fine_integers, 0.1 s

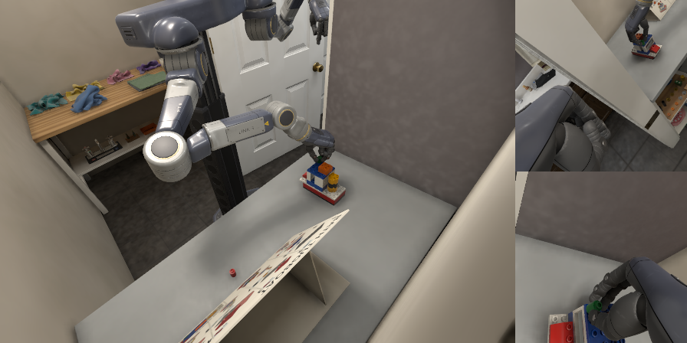R 447 -98 117, 5 5 -100, 71 70 7, 5, tips 15 35 124, 24 56 126, 6 54 125, -10 43 56, -22 42 51. L 282 301 349, 1 0 -100, -77 64 0, 0, tips 21 -44 80, 17 -48 125, 6 -43 75, -10 -41 66, -23 -38 59. Base. Camera 649 -700 651, -45 58 -67, 85 51 -13
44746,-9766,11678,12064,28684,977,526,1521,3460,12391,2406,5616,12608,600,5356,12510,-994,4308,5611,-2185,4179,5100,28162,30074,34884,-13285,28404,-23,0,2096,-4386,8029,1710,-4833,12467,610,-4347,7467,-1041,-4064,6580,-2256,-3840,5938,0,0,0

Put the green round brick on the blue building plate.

44757,-9788,11674,12078,28713,932,0,1717,5370,11637,2158,4417,12108,543,4605,12109,-1011,4294,5583,-2143,4152,5141,28208,30078,34887,-13287,28412,-32,0,2177,-4470,8068,1692,-4829,12500,605,-4323,7478,-1040,-4039,6605,-2250,-3841,5929,10,15,4
